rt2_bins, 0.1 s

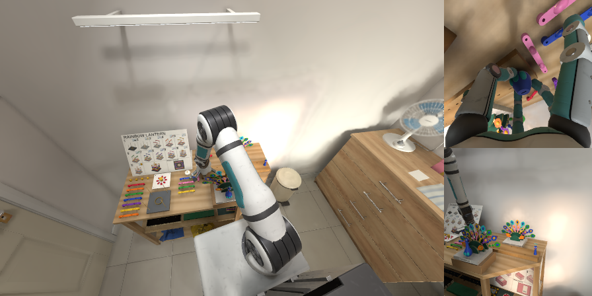R 608 87 46, 27 -5 -96, 94 -18 27, 41, tips 0 -17 146, 100 -33 139, 20 27 147, -20 28 146, -100 -33 140. Base. Camera 18 162 938, 63 -22 -74, -32 -95 0

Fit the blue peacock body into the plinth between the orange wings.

0 128 128 134 128 128 128 214 128 128 128 126 129 129 128 128 128 128 128 128 131 129 130 128 128 128
